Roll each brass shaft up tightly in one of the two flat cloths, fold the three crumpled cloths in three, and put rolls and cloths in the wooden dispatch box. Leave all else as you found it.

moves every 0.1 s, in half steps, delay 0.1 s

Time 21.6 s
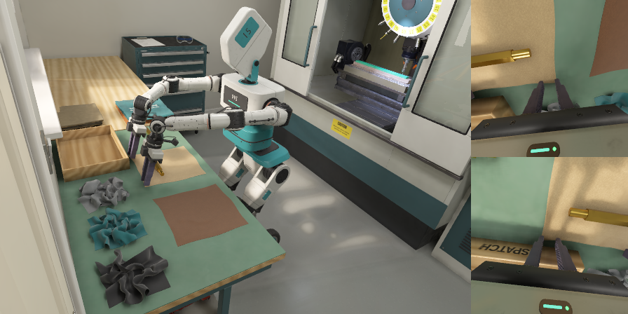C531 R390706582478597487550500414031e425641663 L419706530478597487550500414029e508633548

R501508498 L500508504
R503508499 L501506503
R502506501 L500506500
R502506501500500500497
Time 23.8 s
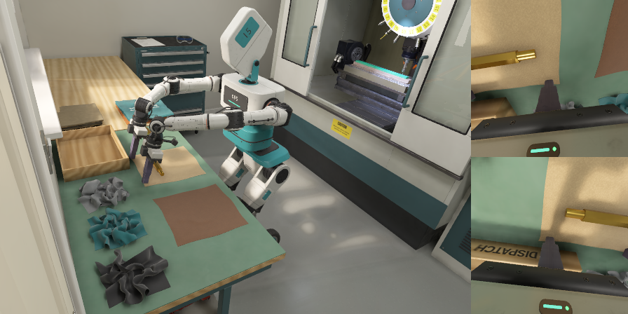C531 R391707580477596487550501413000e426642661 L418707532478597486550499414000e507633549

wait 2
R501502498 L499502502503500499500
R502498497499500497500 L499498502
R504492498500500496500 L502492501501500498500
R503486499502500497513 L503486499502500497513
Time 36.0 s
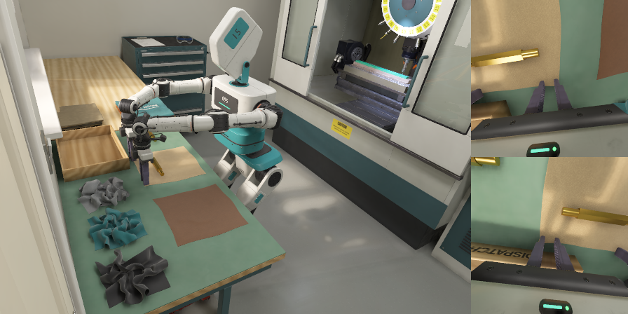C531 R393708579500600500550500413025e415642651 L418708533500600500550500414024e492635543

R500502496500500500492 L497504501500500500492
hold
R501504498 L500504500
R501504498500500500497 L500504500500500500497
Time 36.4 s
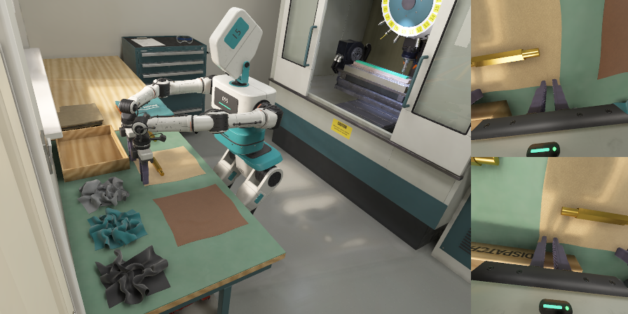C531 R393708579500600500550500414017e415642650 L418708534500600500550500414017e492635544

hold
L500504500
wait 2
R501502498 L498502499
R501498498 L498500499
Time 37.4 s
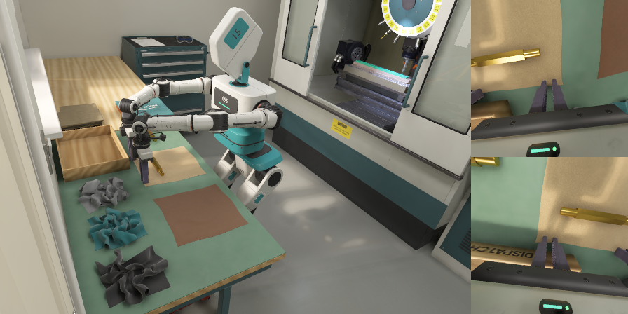C531 R393707579500600500550500414014e415642651 L418707534500600500550500413014e492635544

R490494513495500497500 L507496488505500503500
R490498513493500496531 L508498486507500504536
R491502511493500496500 L506500485507500504500
R492506509495500497500 L505504487505500503500
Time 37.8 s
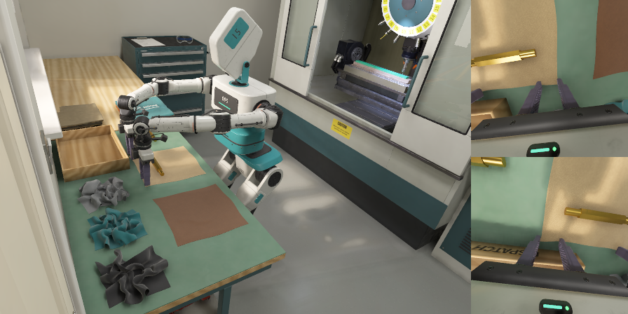C531 R391705581502600496550496414050e412642655 L419706531498600504550504414050e495634541

R496510507497500498500 L502508492503500502500
R498510503 L502512497
R499510502 L501510498
R500508500 L500506500
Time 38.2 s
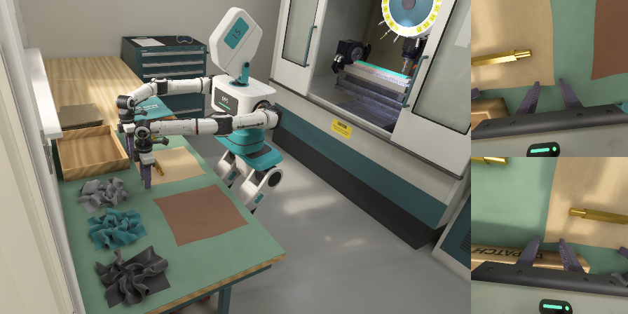C531 R390707583504600493550492414050e411643659 L420707529496600507550508414050e496636538

R500504500 L500504500
R500506500 L500506500
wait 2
R500506500506500501500 L500506500495500497500
R500506500511500504500 L500506500490500494500
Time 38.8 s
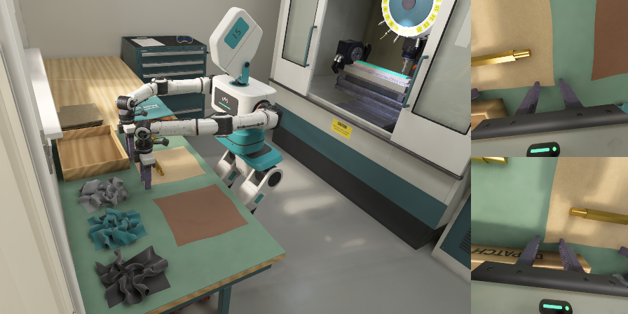C531 R390708583503600493550493414050e411643658 L420708529496600506550507414050e496636539

hold
R500502500502500501495 L500502500498500499495
R501502498 L499502502
R502502497500500500490 L497502505500500500490
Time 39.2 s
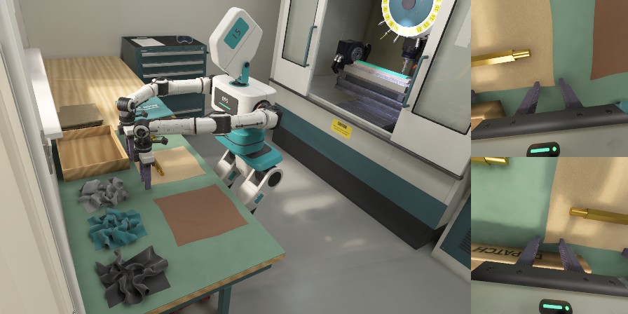C531 R390708583501600499550498414050e413643655 L420708529499600501550502413050e495635540

R503502495 L496502507
R504502493498500499488 L496502507502500501485
R503502495 L498502503
R503502495500500500495 L498502503500500500495
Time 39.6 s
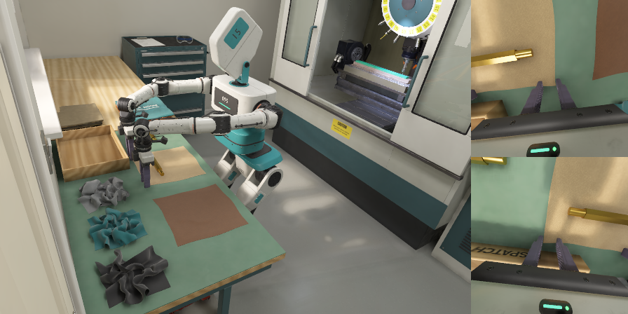C531 R390708582501600498550498414035e413643655 L420708530499600502550502413034e494636541

R504502493 L495502504
R503502495498500499495 L495502504500500500495
R503502495 L496502507502500501500e495494504
R503502495 L497502505
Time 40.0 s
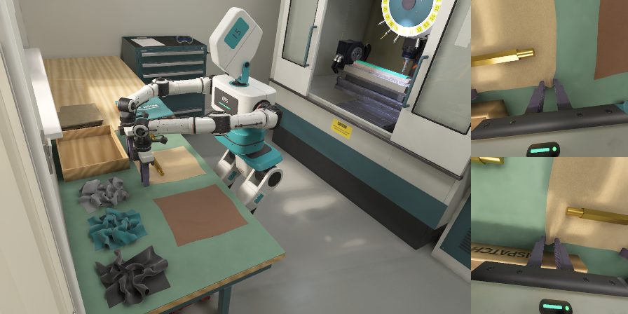C531 R391708581502600498550497414024e413643654 L419708531499600502550502413024e494636541

hold
L499502502
hold
hold
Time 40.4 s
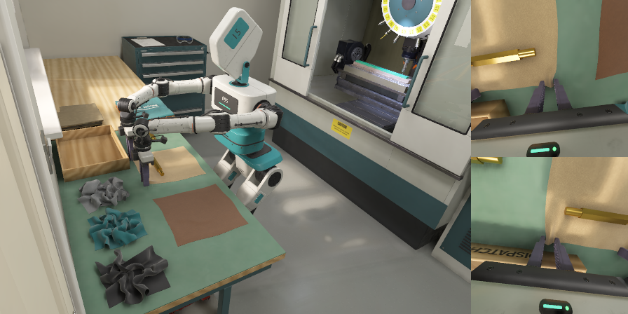C531 R391708580502600497550497414024e413643654 L419708532498600502550503414024e494635542

R499502497500500500496 L499502502500500500496
R500502496498500499490 L499502502502500501490
R502502497 L496502502
R502502497498500499492 L496502502502500501490
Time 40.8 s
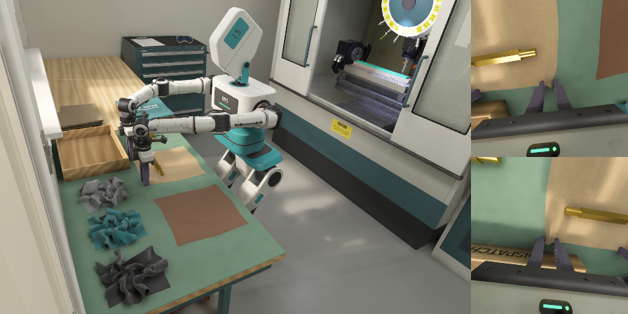C531 R392708580502600497550496414017e413643653 L419708532498600503550503413024e494635542

R503502495498500499493 L494502506503500502500
R501502494497500498500 L495502509
R501502494498500499495
R501502498 L498504503502500501493
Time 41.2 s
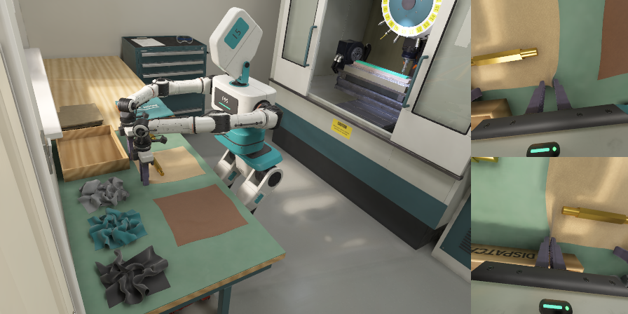C531 R392708579503600495550494414004e413643654 L418708533497600504550505414015e494635542

L497502501502500501493
L497502501502500501493
hold
hold
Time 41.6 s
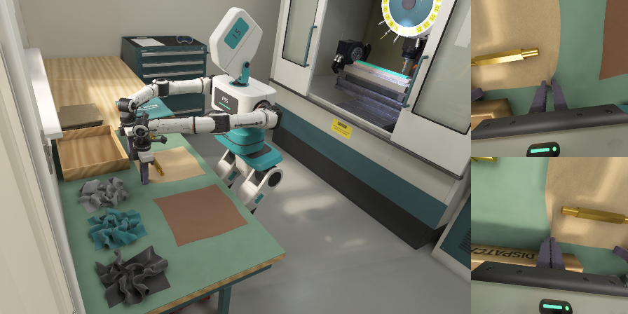C531 R392708579503600495550494414002e413643653 L418708533497600505550506414014e494635542

hold
hold
L500504500500500500495
hold
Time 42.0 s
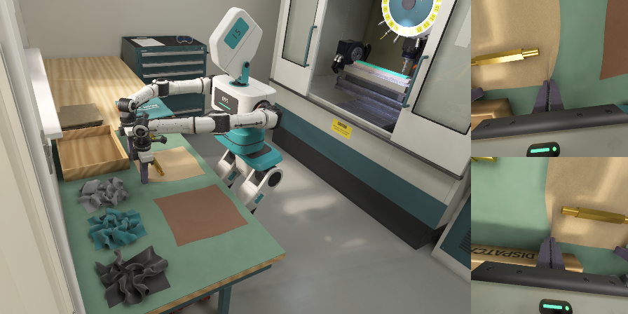C531 R392708579503600495550494414002e413643653 L418708534497600505550506414005e494635542

hold
R500500500499500502500 L500500500497500501500
R502494501500500504500 L502494501496500502500
R503484502499502509500 L504484500492500505500
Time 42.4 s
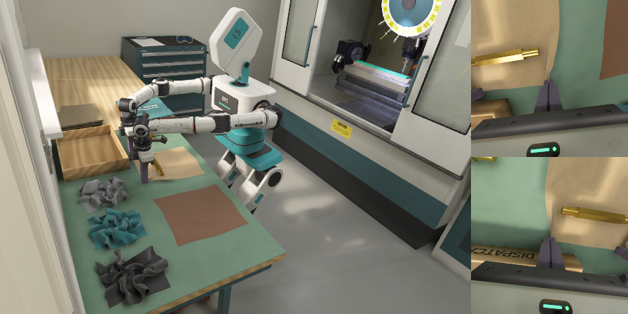C531 R393708579502600495550495414002e413643654 L418708534496600504550506414002e494635541

R505476503499502513500 L507476500489500507500
R509470505498500515500 L510470503487500511500
R510468506497500517500 L513468505486498512500
R514470508494500518500 L516468505487500513500
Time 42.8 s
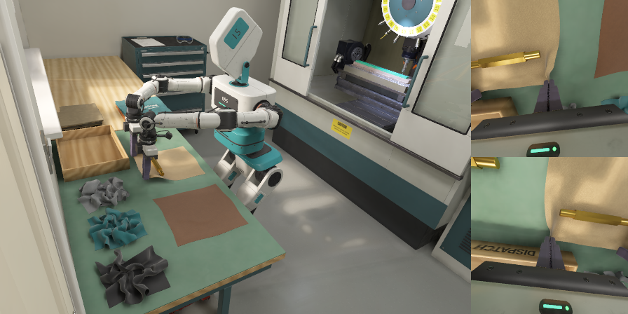C531 R394702580491599493550499413002e412640657 L419702534489599495550501413002e500629536

R517470510492500516500 L516472508492500514500
R519474511491500515500 L519474511492500514500e544462482
R521476512491500515500 L522476513492500514500
R522480513492500514500 L524478514491500515500
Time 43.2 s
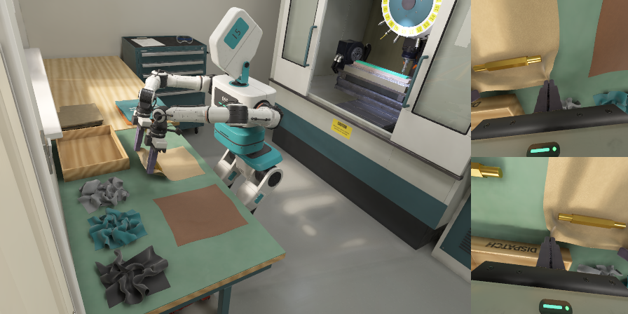C531 R398696582478597487550500413002e409636665 L423696536478597487550500413002e510620531

R524482514492500514500 L525484513491500515500
R526486515492500516500 L527488514491500515500
R527490516492500516500 L527490516491500515500
R527492516491500515500 L527490516492500514500
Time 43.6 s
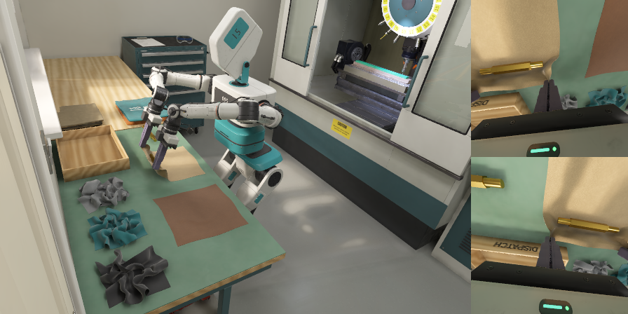C531 R404693585466592480550500413002e408633671 L429693540466592480550500413002e520614528

R527494516491500515500 L529494515492500514500
R527498516492500514500 L529500515491500515500
R527502516492500514500 L527502516491500515500e525488497
R526508515494500515500 L526508515492500514500e521490496
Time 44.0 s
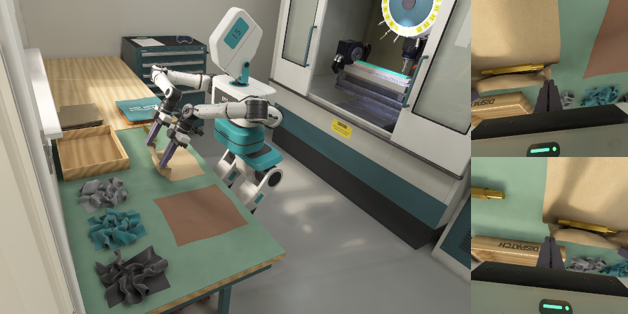C531 R410691589455586474550499414002e408632674 L435692543455585474550500413002e527612526

R526514515494500515500 L526512515492500514500
R525516513492500514500 L525516513492500514500
R522520513491500515500 L522518513492500514500
R521522512494500515500 L519524511492500514500
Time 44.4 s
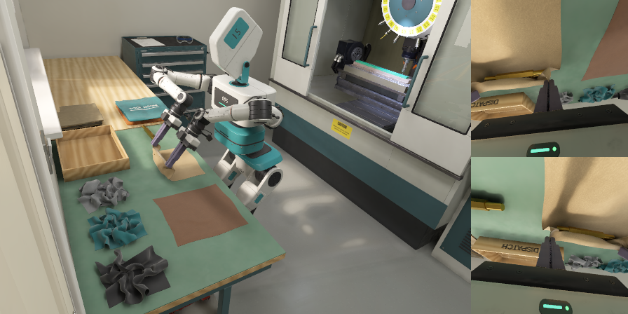C531 R415694592446578468550500414002e407633674 L441694546446578469550500413002e531611524

R517526510495500513500 L515528509493500512500
R510528506495500509500 L510526506495500509500
R503526502497500505500 L505526503497500505500
R500518500 L502520501498500503500
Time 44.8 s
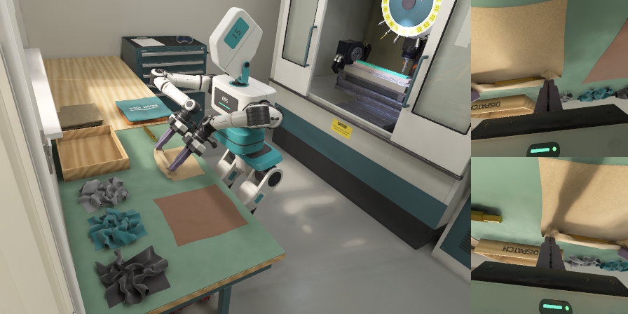C531 R419700594439571465550500414002e408636670 L444700548440572465550500413002e529616523

R500512500 L500512500
R500506500
R500502500
hold
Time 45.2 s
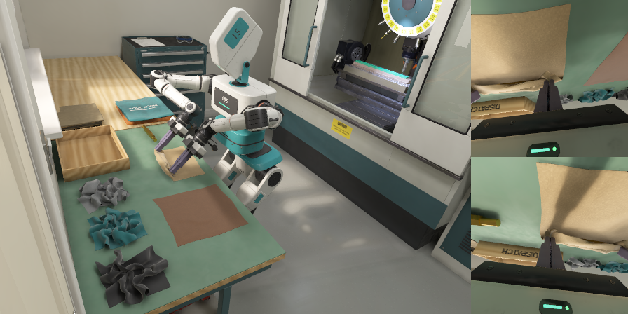C531 R419702594439571464550500414002e408638669 L444702548439571465550500413002e528619522

hold
R502502501 L502500501
R503502502 L505502503e499494502
R509504505 L509504505
R510508506 L510506506
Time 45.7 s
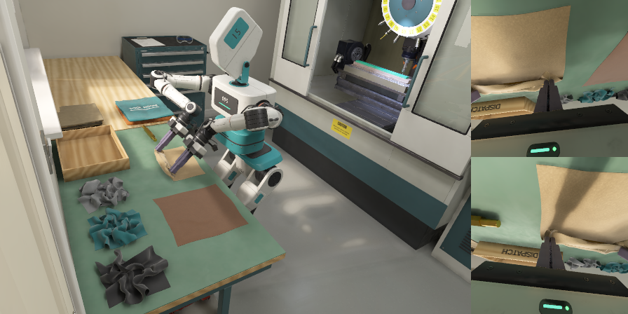C531 R419702594439571465550500414002e408638669 L445702549439571465550500413002e528618522

R510510506 L511510504
R510512506 L509512505
R507510504 L505510503
R502508504 L502506501
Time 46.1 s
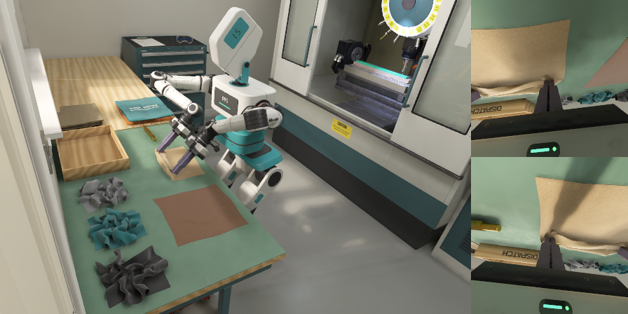C531 R421704595439571464551500414002e408639668 L447704550439571465550500413002e528619522

L502504501
R500504500
hold
hold
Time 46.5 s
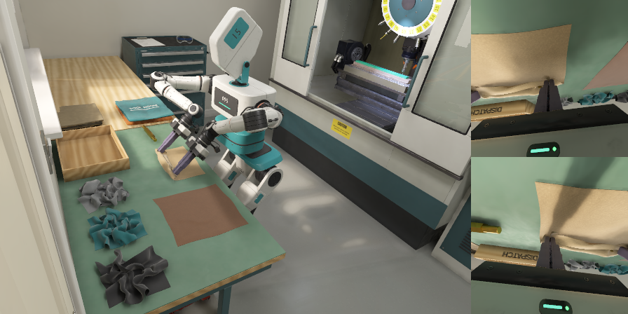C531 R422705595439571464550500414002e408640668 L447705550439571465550500413002e527620522

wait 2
R499504502500500500510 L499500497500500500510
R499504502500500500506 L499500497500500500506
R499502502501502498511 L502500497500500500511
R498502503 L502500497
R497502505500500500517 L502500497500500500512
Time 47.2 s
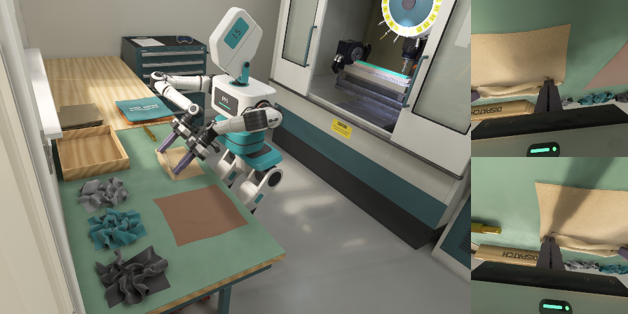C531 R422705596439571464550500413002e408640668 L447705550439571465550500413007e528620521

R494500506 L503500495
R494500506500500500505 L504500493500500500518e511508493
R496496507501500498500 L505496491501500498500e516506493
R497490510501500498503 L507492492
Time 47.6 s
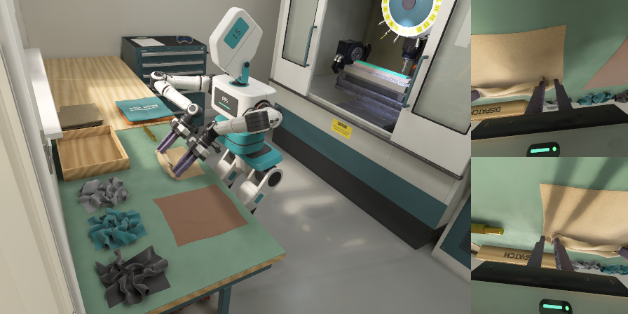C531 R421705597439571464550500413024e408640670 L448705549439571465550500413025e530621521

R498484511502500497500 L507486492502500497500
R498480511504500493504 L509480493504500493506
R496474514508500491500 L512474491504500489500
R494468518508500486505 L515468486506500485505
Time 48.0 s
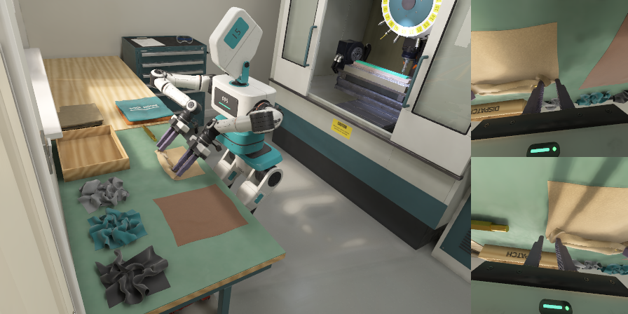C531 R420702599441573466550500413031e407637673 L450702547441573466550500413031e534619520

R492462521512500479500 L517462480512500479500
R490460524514500476503 L518460478514500476503
R491462523513500478500 L517462480513498478500
R490468520512500479500 L513468482512500479500
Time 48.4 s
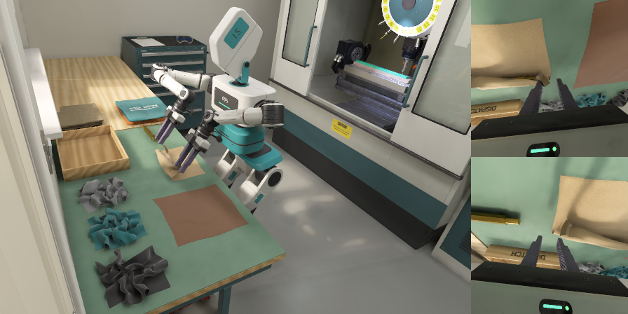C531 R419694604453584473550500414039e406632683 L453694543452584473550500413039e543612521

R495478513509500485500 L510478487509500485500
R496486507505500491500 L507488492504500489500
R498494503 L502494497e499490506
L500498500
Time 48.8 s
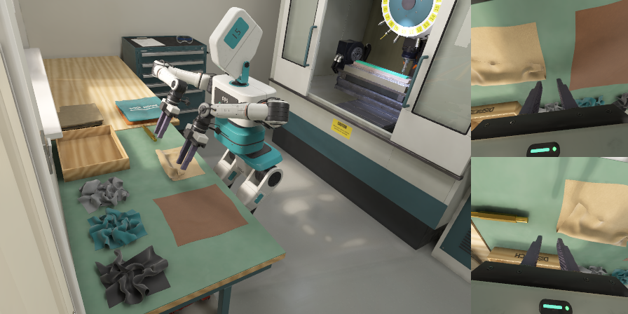C531 R417688607463590479551500414039e407629688 L456689540463590479550500413039e546610521

hold
hold
hold
hold
R497500505501500498500 L498502508499500502505
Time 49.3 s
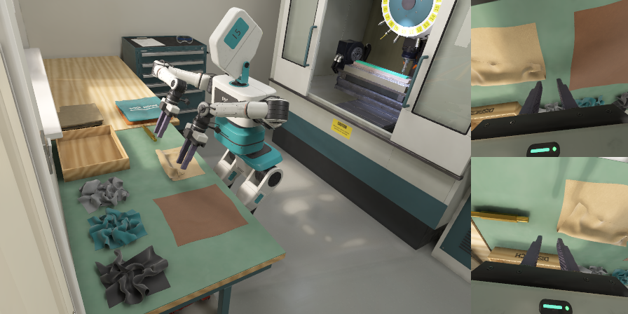C531 R417688607463590479550500414039e407629688 L456688540463591479550500413039e546609522

R492498509 L494502518497500505515
R485496517501500498500 L488504535494500510500
R478494524501500498500 L484508551494500515516
R474494531502500497500 L478512561492500516500
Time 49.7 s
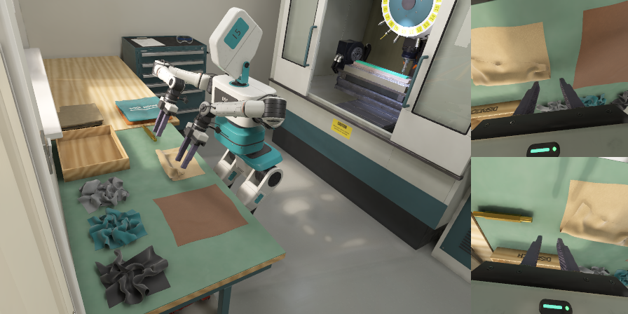C531 R415688610464591479550500414039e407630691 L454689546458588476550500413063e543608523

R473494533502500497500e504498544 L474514566490500517511e431482526
R474494531502502497500 L472518567489500519500e418486535
R477494526502502497500 L470522566490500517500e412498538
R485496517 L470526561494500515500e412510538
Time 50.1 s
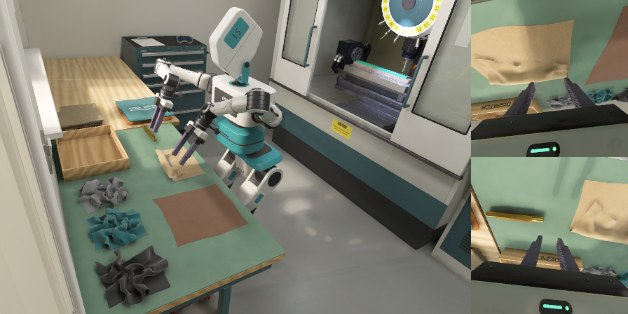C531 R409686617467592481550500413039e408630700 L448693560447579469550499414078e529605529

R492496509 L467526555495500513500e419516538
R495498504 L469528544496500511500e430522535
R497500501 L472530532496500507503e443524529
L474528520497502505500e457522521
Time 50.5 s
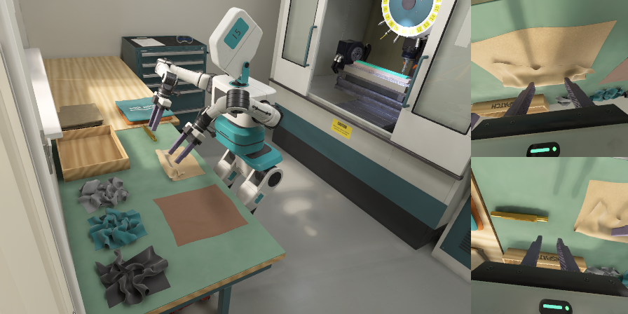C531 R407686619467593481550500413039e408630703 L441699572440572465550500414078e510608538

L478526510
L486520501
L489516496
L488508493
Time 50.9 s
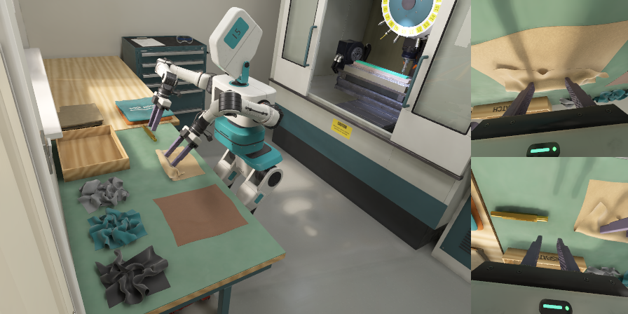C531 R407686619467593481550500413039e408630703 L437704573439571465550500413081e503613541

L489502491500500500497
L486500489
L486500489
L484498488498498499496
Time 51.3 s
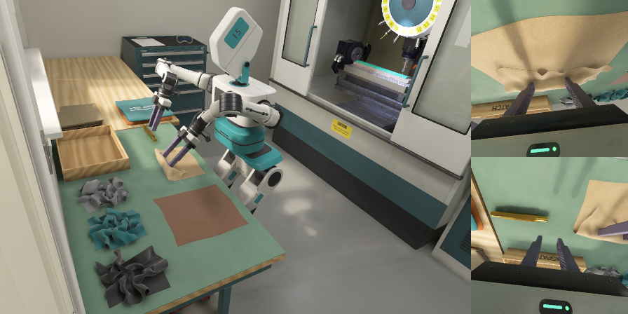C531 R407686619467593481550500413039e408630703 L434703572438570465549501413081e503614540

L484498488
L486498489499500497503
L486496489
L484496488
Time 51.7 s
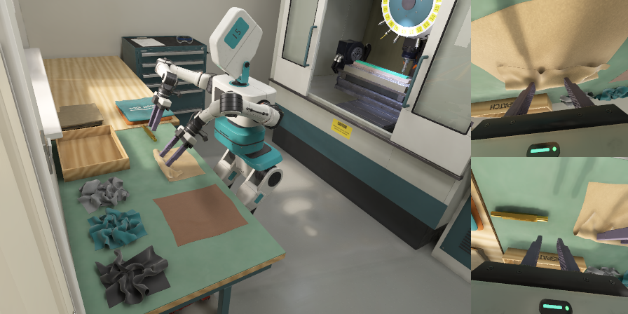C531 R407686619467593481550500413039e408630703 L431702570438571465549500413077e504613540

L484498488e500494504
L486498489
L488500488
L491502492
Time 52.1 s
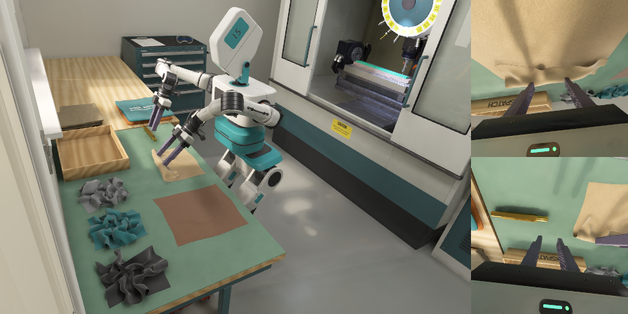C531 R407686619467593481550500413039e408630703 L428700569438570465549500413080e505612540

L494504494
hold
hold
hold
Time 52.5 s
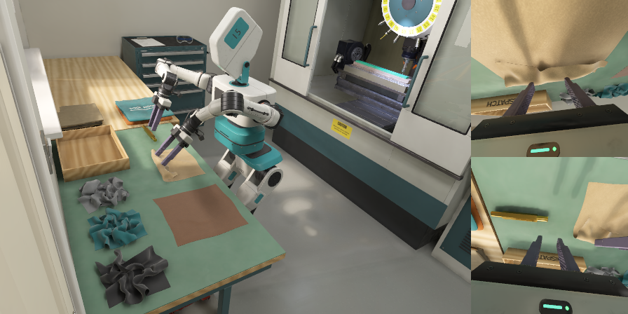C531 R407686619467593481550500413039e408630703 L427700568438570465549500413080e505612539

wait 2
L501502498
R501500498499502497503 L502496497500500496500
R502500497499504497500 L504488498500502493500
R504500493499506497506 L507480497497506489500
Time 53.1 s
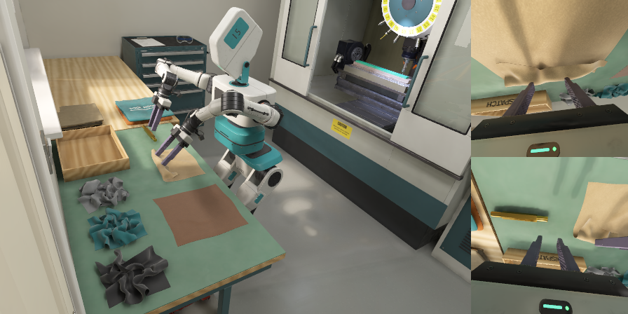C531 R407686619468593481549500413039e408630703 L427700568439571465549500413080e505612539

R507502488498514492500 L509476493496512484500
R510502480494524487503 L511478490497518477500
R513500475493528484500 L512482488497522477500
R513500475491528483503 L512486488498524480500e532482489
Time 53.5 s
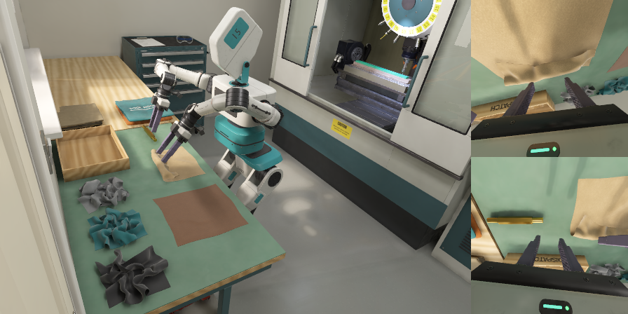C531 R409686616471594483539495408048e407630700 L429695566445578469541492409080e510607538

R511502474491528483500 L512490488498526480500
R512502472491528483500 L510490487498526480497
R512502472492528481500 L510492487499526483500
R512502472492530481505 L510494487500528484500
